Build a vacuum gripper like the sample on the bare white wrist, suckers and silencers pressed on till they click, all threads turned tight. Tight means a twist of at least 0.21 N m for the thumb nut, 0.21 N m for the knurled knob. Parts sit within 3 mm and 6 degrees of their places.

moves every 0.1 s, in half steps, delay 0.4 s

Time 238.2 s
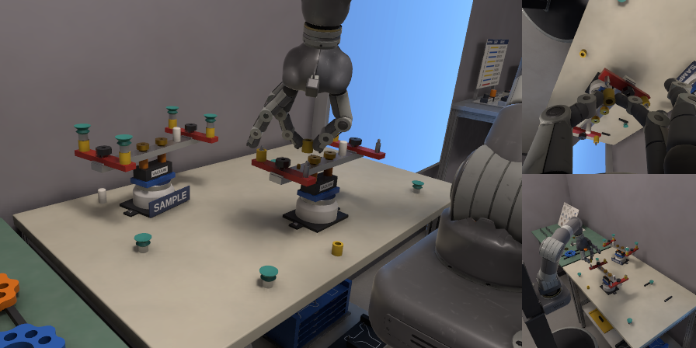C520 R526553439501597525403495523014t500480675i530596676m500518677r470595676e623473431

R500502500
R503508501501500502500
R503512501
R501512502
R498510501
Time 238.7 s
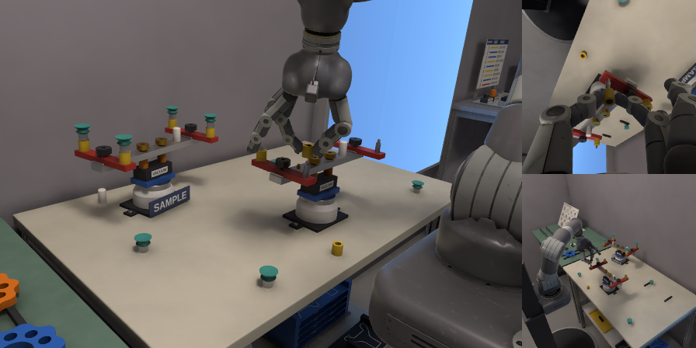C520 R526553439501597525403495523014t500480675i530596676m500518677r470595676e623473431

R500510500
R502510499
R500512500
R500512500
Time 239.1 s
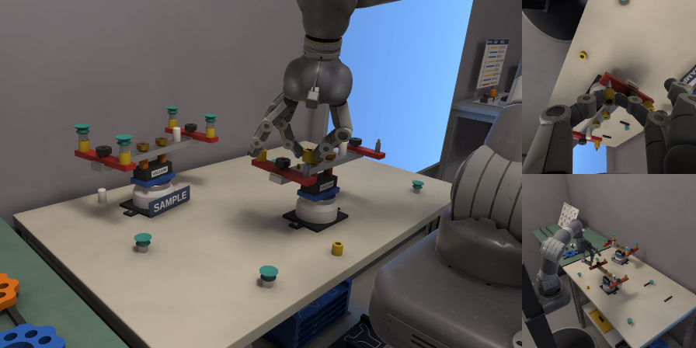C520 R526556439501597525403495523014t500480675i530596676m500518677r470595676e623474432

R500512500
R500510500
R500510500
R500510500
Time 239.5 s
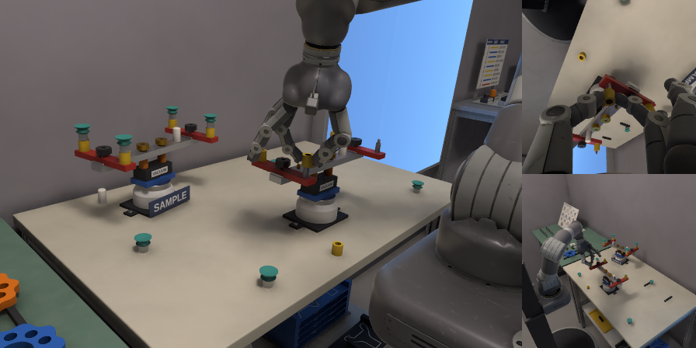C520 R526558439501597525403495523014t500480675i530596676m500518677r470595676e622474433

R500512500
R500512500
R500512500
R500508500
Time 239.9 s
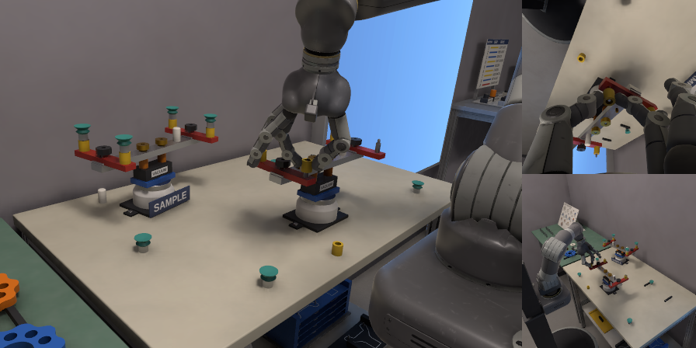C520 R526560439501597525403495523014t500480675i530596676m500518677r470595676e622474433

hold
hold
Rt500506498i500499500m500491497
Rt500501500i500499500m500499500
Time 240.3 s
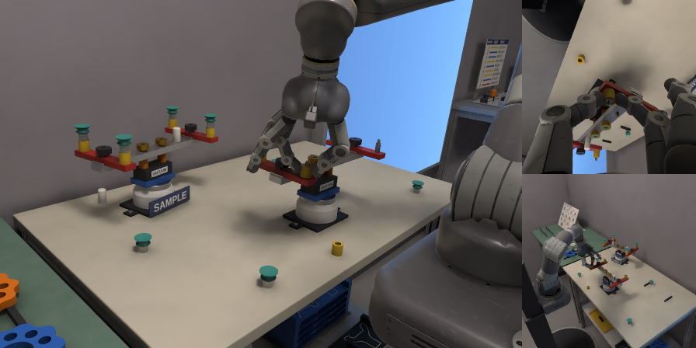C520 R526563439501597525403495523014t500480675i530596676m500518677r470595676e621474434

Rt500499500i500501500m500501500
Rt500497500i500501500m500502500
Rt500496500m500503500
R500498500t500492500i500506497m500507500r500507497
R500484496500506500500t500491500i500516491m500508500r500518490
R500470493502516499500t500493500i500521487r500520489
R507468496503536498500i500519487r500519487
R511474502503558498500i500514490r500513491
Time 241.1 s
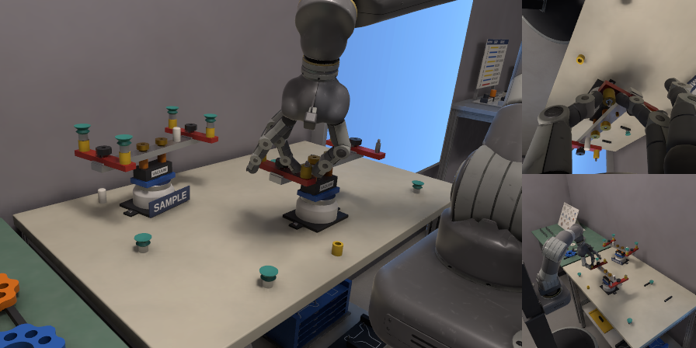C520 R526563439501597525403495523023t500476676i530597676m500522678r470596675e621474434

R518480510502566499500i500509493r500509493e476468456
R521486515502566499500r500505496e478472459
R525492517502568496500i500502498r500502498e477478465
R526496519502568496500i500501499e474480467
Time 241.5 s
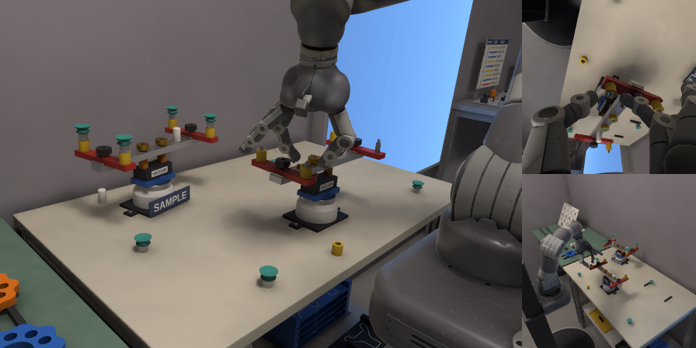C520 R528556439508596526413494548036t500469676i530619662m500528678r470619662e619470428

R525496520502566496500r500502498
R527498520501566497500i500503497r500503497
R526500521500566496500
R526500521500566496500
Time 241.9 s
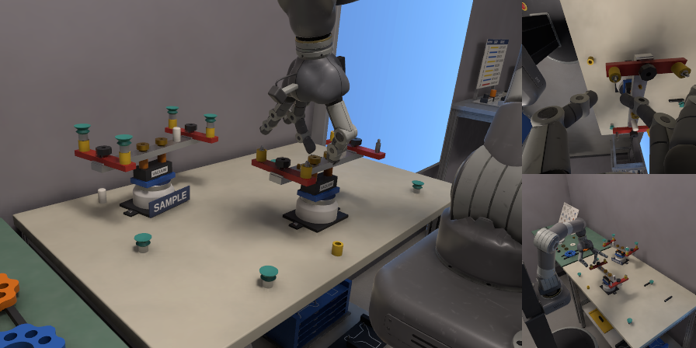C520 R533554442522596519448494585036t500469676i530622659m500528678r470622659e614465420

R525502520502564496500r500504496
R527504520501566497500e475488473
R527510516498566497500e475490476
R526516514498566497500
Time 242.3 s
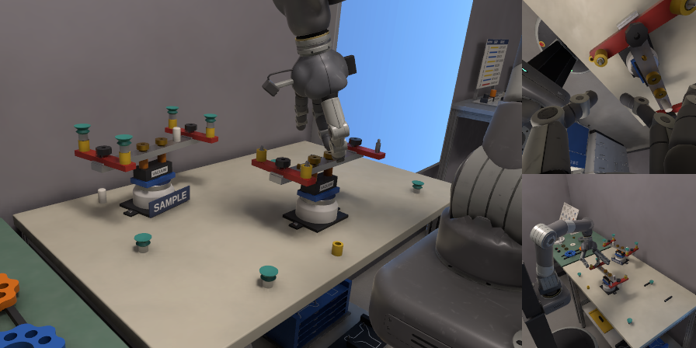C520 R540554447531595503504495600036t500469676i530622659m500528678r470622660e609461415

R521522510500566496500
R519526507500566496500
R513528501499566498500
R511530498497564499500
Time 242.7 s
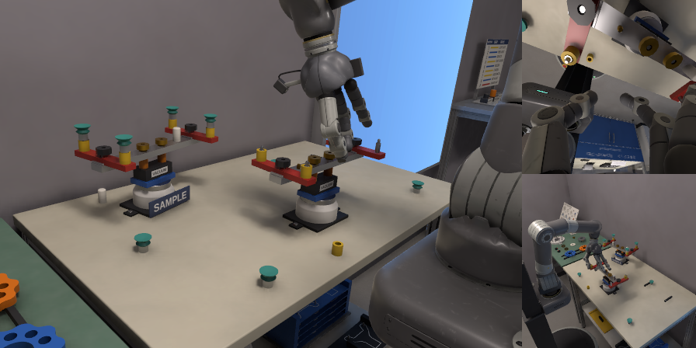C520 R546557450531594486553495585036t500469676i530622659m500528678r470622659e604459410

R509532496497564499500e500500504
R504532495497566499500e506500501
R505530492497566499500e503498493
R505530492497566499500e498496482
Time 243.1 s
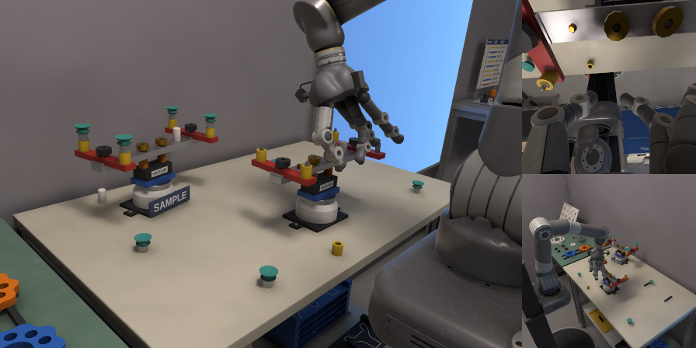C520 R548562450524593472584495554036t500469676i530622659m500528678r470622659e599458409

R502530492498566501500e486492471
R500532488498566501500e459486455
R499536484498560501500e444486453
R496542483498550501500e454492465
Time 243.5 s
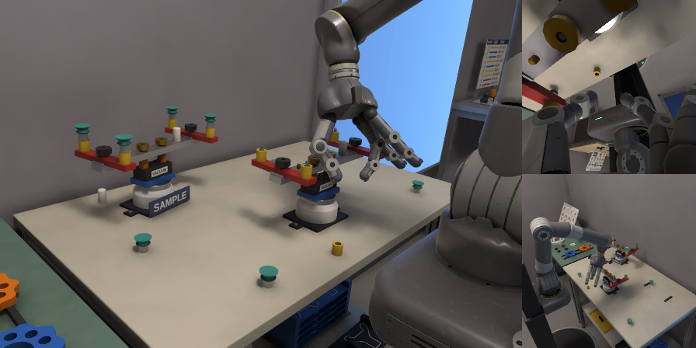C520 R549569448507592461600495506036t500469676i530622659m500528678r470622659e600458408

R494550480501530502500e485500495
R493556478e516506525
R494548480e524508534
R495534484e513508525
